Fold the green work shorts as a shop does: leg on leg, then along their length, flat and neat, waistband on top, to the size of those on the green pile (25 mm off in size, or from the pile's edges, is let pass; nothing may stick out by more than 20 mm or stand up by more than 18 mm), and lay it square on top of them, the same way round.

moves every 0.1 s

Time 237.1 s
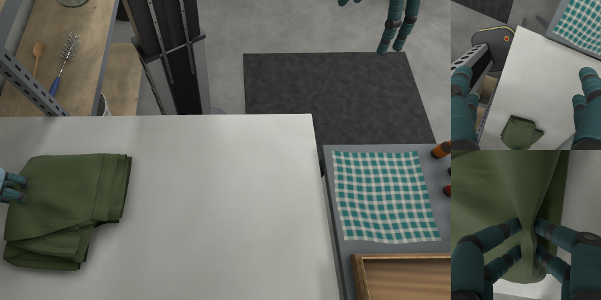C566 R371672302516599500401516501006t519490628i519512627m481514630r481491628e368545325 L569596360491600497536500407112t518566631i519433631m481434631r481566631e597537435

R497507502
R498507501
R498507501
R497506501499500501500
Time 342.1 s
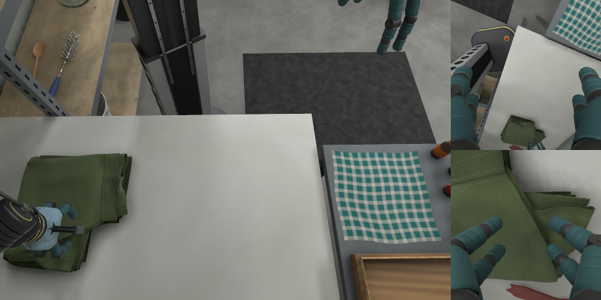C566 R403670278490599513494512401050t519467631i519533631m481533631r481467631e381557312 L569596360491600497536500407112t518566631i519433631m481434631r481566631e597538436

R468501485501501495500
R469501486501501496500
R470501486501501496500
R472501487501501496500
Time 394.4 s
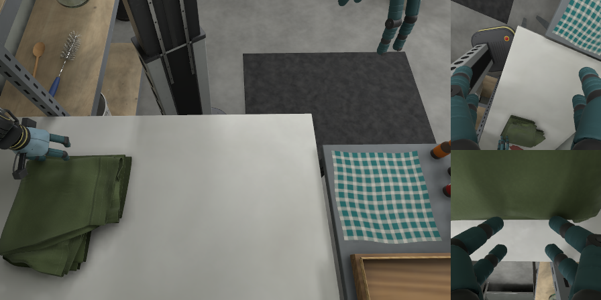C566 R385676332502598519400502500048t519468631i519533631m481531631r481469631e369547324 L569596361491600497536500407112t518566631i519433631m481434631r481566631e597538435

R516500500
R510501501
R505503502
R502506503
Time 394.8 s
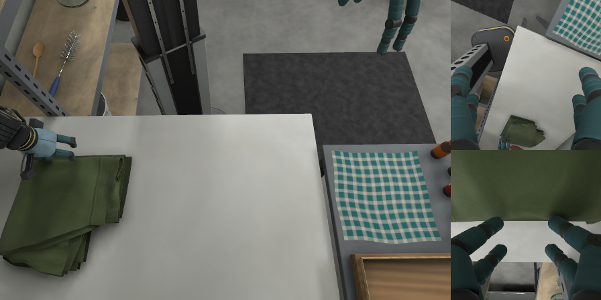C566 R388676332502598519400502500047t519468631i519532631m481531631r481469631e369548324 L569596360491600497536500407112t518566631i519433631m481434631r481566631e597538435

R500508504
R499509505
R499508505
R500507504
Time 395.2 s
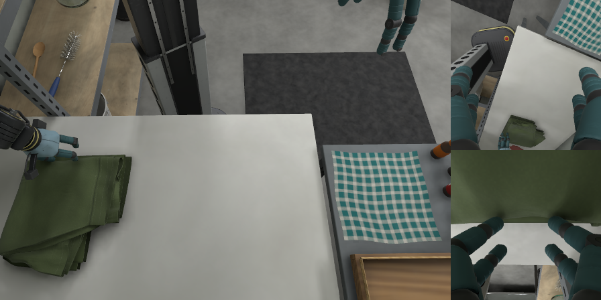C566 R388679333502598519400502500047t519468631i519532631m481531631r481469631e369551325 L569596360491600497536500407112t518566631i519433631m481434631r481566631e597538435

R500506504
R499505503
R499505504
hold
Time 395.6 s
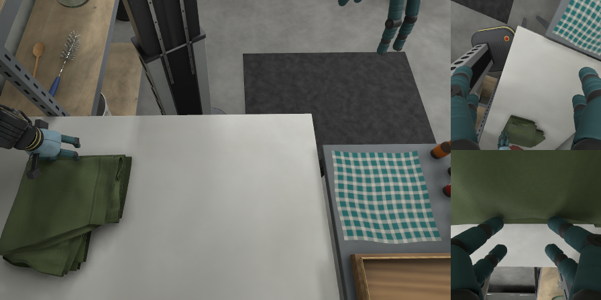C566 R388681334502598519400502500047t519468631i519531631m481531631r481469631e369552325 L569596361491600497536500407112t518566631i519433631m481434631r481566631e597538435

hold
R500501501
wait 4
R500501501
hold
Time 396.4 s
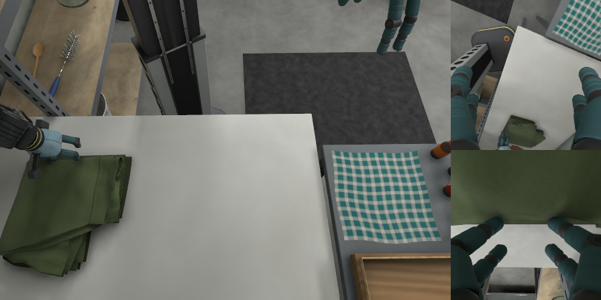C566 R388681334502598519400502500047t519468631i519531631m481531631r481469631e369553325 L569596361491600497536500407112t518566631i519433631m481434631r481566631e597538435

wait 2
R499500501
hold
R499502501
R500504502
R500505502
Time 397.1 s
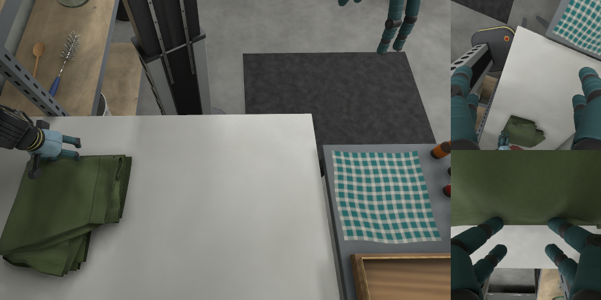C566 R388682334502598519400502500047t519468631i519531631m481531631r481469631e369554326 L569596361491600497536500407112t518566631i519433631m481434631r481566631e597538435

R500505502
R500505502
R500505502
Rt500501501
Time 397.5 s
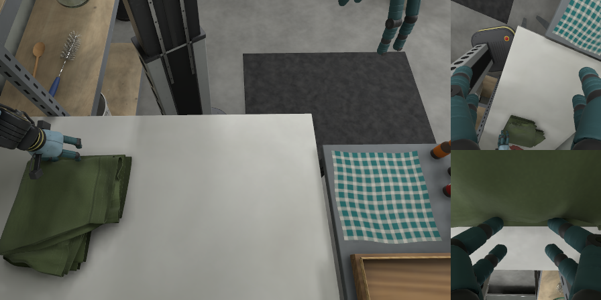C566 R388683334502598519400502500047t519468630i519532631m481531631r481469631e370554326 L570596361491599497536500407112t518566631i519433631m481434631r481566631e597537435

hold
hold
hold
R499505502
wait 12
Ri500499501
hold
hold
R500504502
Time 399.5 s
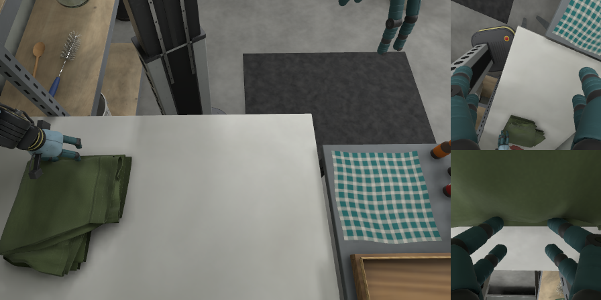C566 R388683334502598518400502500047t519468631i519532631m481531631r481469631e369554326 L570596361491599497536500407112t518566631i519433631m481434631r481566631e597538435

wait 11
Ri500499500
hold
hold
hold
hold
hold
hold
hold
hold
hold
hold
Ri500500499
hold
hold
Ri500499500
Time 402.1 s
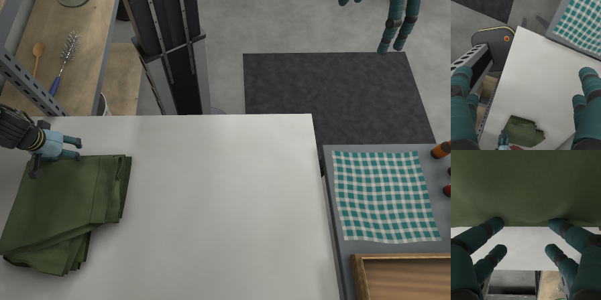C566 R388683334503598518400503500047t519469631i519532630m481531631r481469631e369554326 L570596361491600497536500407112t518566631i519433631m481434631r481566631e597538435

Rt500499500
Ri500499501
hold
hold
hold
Rt500500501
Ri500500501
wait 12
R500493502t500500501
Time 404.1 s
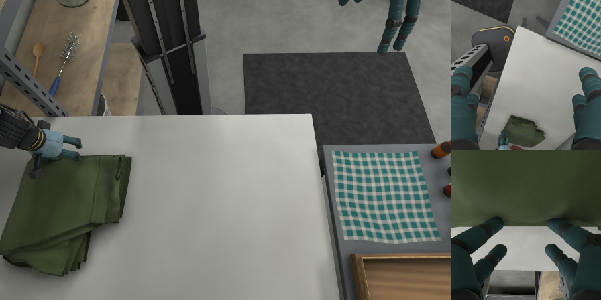C566 R388683334502598518400502500046t519468631i519531631m481531631r481469631e369554326 L570596361491599497536500407112t518566631i519433631m481434631r481566631e597538435

R500483502i500501501
R500477502
R500477501t500500499i500500499
R504484501500500500500
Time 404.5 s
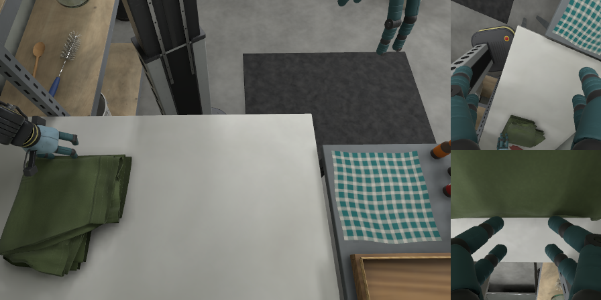C566 R388677334502598519400502500047t519468632i519532632m481531631r481469631e369549325 L569596360491600497536500407112t518566631i519433631m481434631r481566631e597538435

R509491500499500500500
R517497499
R524499498499500501500
R531499497
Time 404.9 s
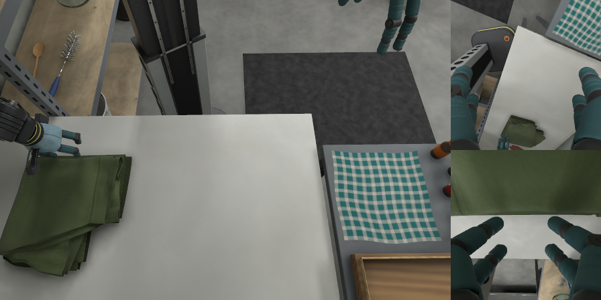C566 R393675334501598518400501500047t519468631i519532631m481531631r481469631e369548324 L569596361491600497536500407112t518566631i519433631m481434631r481566631e597538435

R536499497
R539499496499499500500
R539499496
R537499496
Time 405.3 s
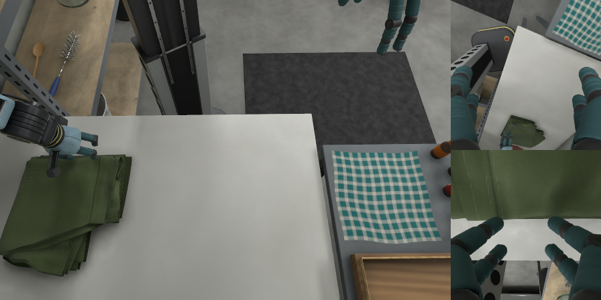C566 R405674331501598518400501499047t519468631i519532631m481531631r481469631e370552324 L569596360491600497536500407112t518566631i519433631m481434631r481566631e597538435

R533499497499500501500
R526500498
R519500499
R510502500
